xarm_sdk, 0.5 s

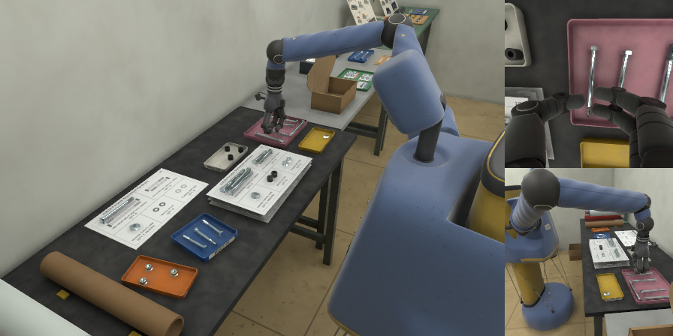R 788 -412 44, 0 8 -100, 14 -99 -8, 10, tips 0 -17 159, 15 15 160, -15 16 160. Base. Camera -156 815 881, 55 -63 -55, -77 -64 -2
arm.set_servo_cartesian([787.9, -412.4, 44.4, -175.5, -0.6, 8.0])
arm.set_gripper_position(55)
arm.move_thumb(0.0, -16.8, 158.7)
arm.move_index(15.2, 15.4, 159.9)
arm.move_middle(-15.2, 15.7, 160.0)
base.move(0.0, 0.0, 0.0)

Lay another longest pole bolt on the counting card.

arm.set_servo_cartesian([804.9, -409.8, 11.3, -168.2, -0.4, 7.0])
arm.set_gripper_position(53)
arm.move_thumb(0.0, -16.7, 158.7)
arm.move_index(15.2, 15.2, 160.7)
arm.move_middle(-15.2, 15.6, 160.6)
base.move(0.0, 0.1, 0.0)
